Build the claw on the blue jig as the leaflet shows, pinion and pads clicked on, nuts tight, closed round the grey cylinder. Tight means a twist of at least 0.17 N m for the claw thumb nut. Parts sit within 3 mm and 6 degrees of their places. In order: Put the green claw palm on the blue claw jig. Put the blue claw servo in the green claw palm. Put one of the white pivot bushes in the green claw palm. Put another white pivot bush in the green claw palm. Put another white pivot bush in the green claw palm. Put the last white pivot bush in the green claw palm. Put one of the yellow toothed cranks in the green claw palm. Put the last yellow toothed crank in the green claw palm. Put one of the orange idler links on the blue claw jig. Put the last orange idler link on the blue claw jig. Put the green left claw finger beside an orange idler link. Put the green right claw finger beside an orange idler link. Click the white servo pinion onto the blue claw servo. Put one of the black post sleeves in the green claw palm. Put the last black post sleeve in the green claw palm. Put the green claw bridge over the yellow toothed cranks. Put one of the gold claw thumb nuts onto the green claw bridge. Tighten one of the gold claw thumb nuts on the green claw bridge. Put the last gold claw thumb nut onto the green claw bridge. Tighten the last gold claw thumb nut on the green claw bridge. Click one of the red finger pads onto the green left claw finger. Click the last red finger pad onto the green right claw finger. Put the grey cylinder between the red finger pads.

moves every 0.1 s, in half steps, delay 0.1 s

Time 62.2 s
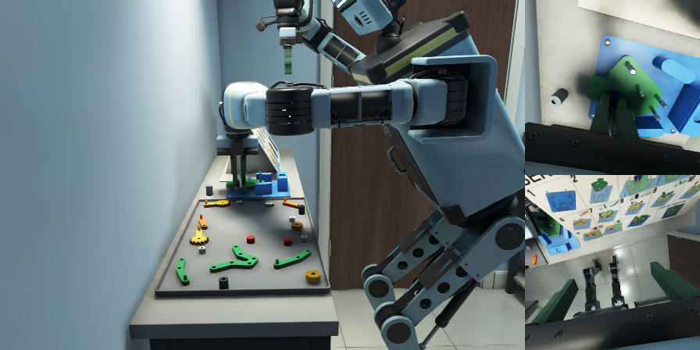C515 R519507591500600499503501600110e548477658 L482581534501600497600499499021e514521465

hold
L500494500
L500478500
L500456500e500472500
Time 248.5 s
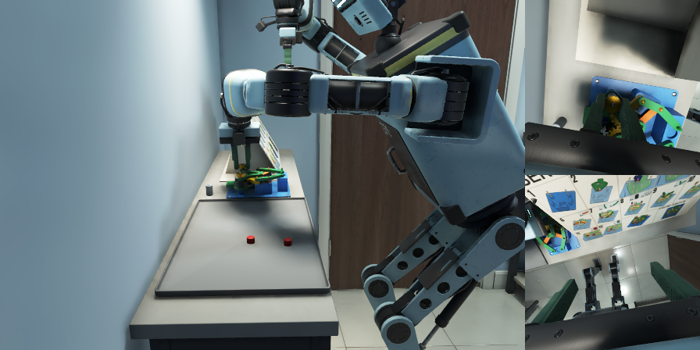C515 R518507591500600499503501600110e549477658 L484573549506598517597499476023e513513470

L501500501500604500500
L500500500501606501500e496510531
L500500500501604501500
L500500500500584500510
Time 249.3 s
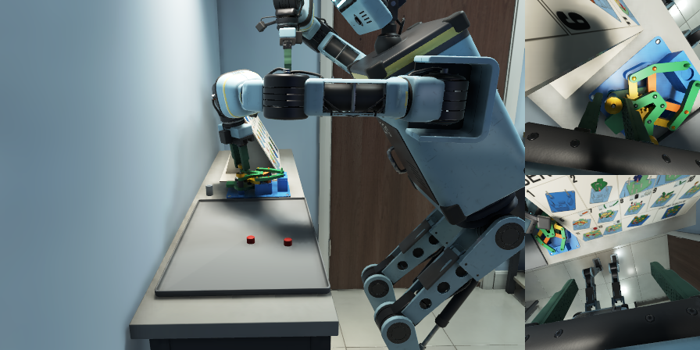C515 R519507591500600499503501600110e549477658 L484574549512598513574499433030e513515473

L500500500500396500500
L499500501500396500500
L500502500501398499500e502488486
L500500500501400499500
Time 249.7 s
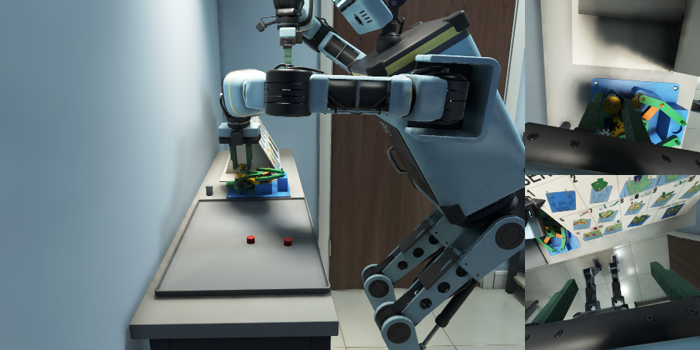C515 R519507591500600499504501600110e549477658 L484574549500598517600499504030e514512468

L500500500500400500500e501478501
L500500500500404500488
L501500501500468500500
L501500501501548499500e500506497
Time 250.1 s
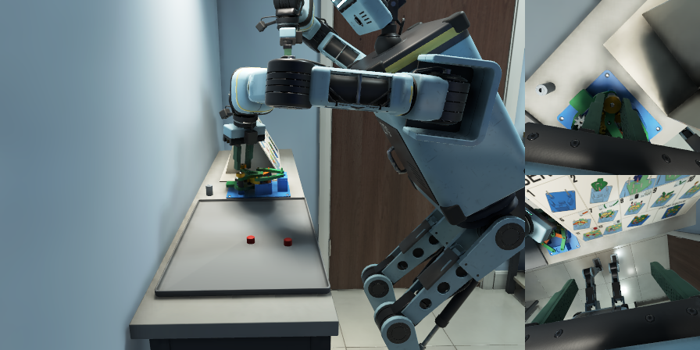C515 R519507591500600499503501600110e549477658 L484574549491599514583500556024e514509468

L501500501501590499500
L501500501500600500500
L501500501500602500495
L501500501500602500500e495514520
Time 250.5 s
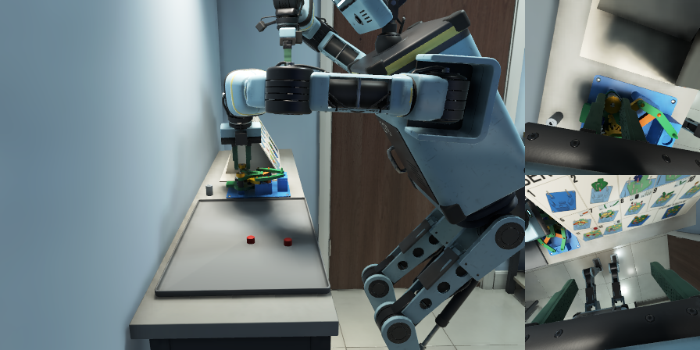C515 R518507591500600499504501600110e549476658 L484574549503598517599499487023e514513469

L501500501500602500500
L500500500500604500500
L500500500500604500500e497506533
L500500500500606500500
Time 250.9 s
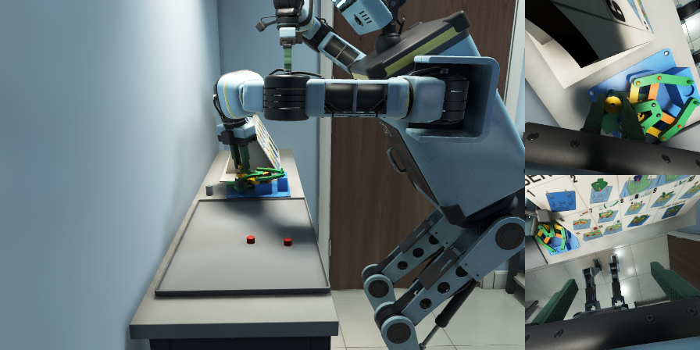C515 R519507591500600499503501600110e549477658 L484574549515598510562499421022e513515475

L499500501500558500510
L499500501501474501508
L500500500500414503500e502494469
L501500499500396500500
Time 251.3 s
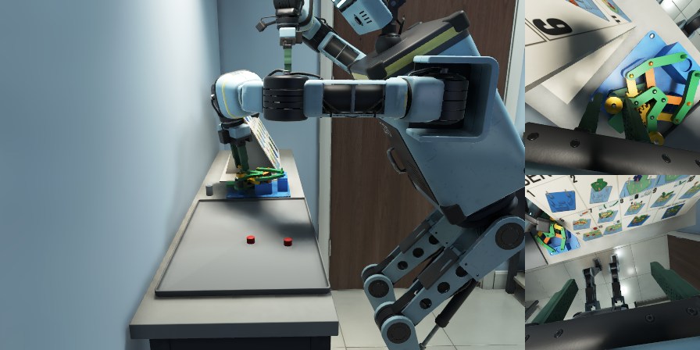C515 R518507591500600499503501600110e549477658 L484574549514598511565499424030e513516474

L500500500500396500500e504486469
L499500501500396500500
L500500503500398500500e505482480
L500500500501400499500
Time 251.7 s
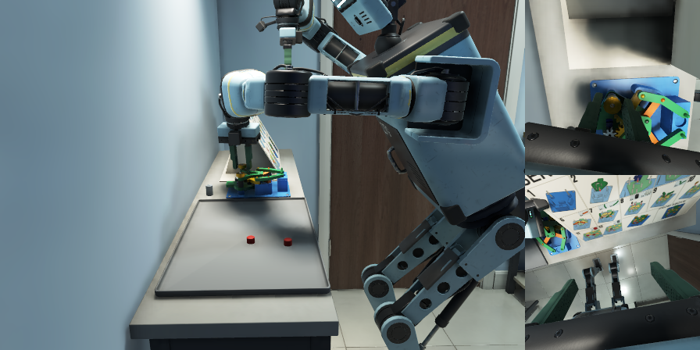C515 R519507591500600499503501600110e549477658 L484574549502599517600499492030e514512469

L500500500501400499500e503480494
L499502499500398500500
L500500500500424500488
L500500500500500500500e500500500
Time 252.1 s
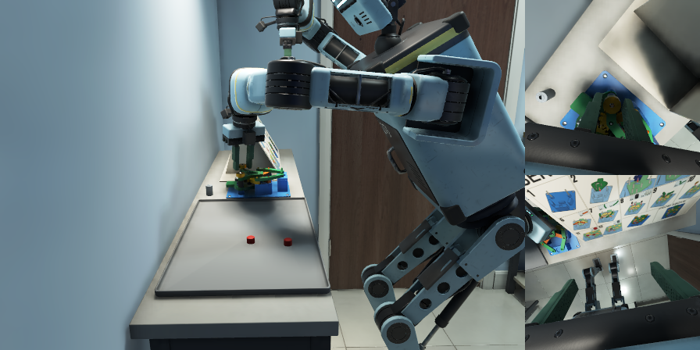C515 R519507591500600499504501600110e549477658 L484574549491599514582499557027e514509468

L500500500500568500500e500506497
L501500501501598499500
L501500501500602500500
L501500499499600501494
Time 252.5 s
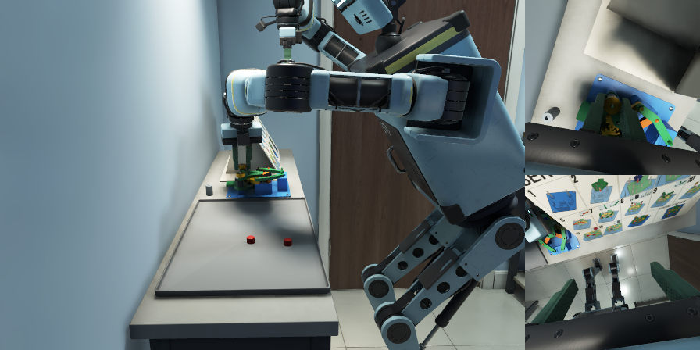C515 R518507591500600499504501600110e549477658 L484574549501598518600499498023e514512469

L501500499499598501500e497510519
L500500497500576500500
L499500499500550500500
L499500499499538501500
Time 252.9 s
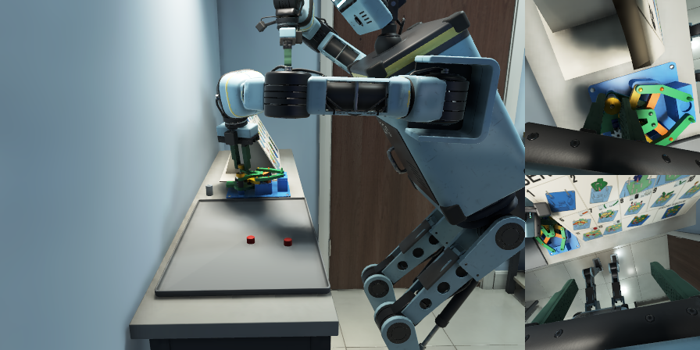C515 R519507591500600499504501600110e549477658 L484574549511598515583499445022e513514472

L499500499499536501500
L499500499500534500500
L499500499500536500500
L499500499500562500500e498498523
